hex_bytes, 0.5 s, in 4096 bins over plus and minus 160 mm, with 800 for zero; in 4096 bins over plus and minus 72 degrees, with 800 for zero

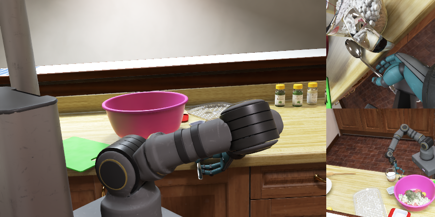R 86 423 932, -95 22 21, 28 89 36, 22, tips 12 22 104, 21 57 105, 6 56 105. Camera 414, -2 25 97, 100 6 0

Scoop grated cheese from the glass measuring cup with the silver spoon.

800800800800800800EEA80283A8077FB792802800795801
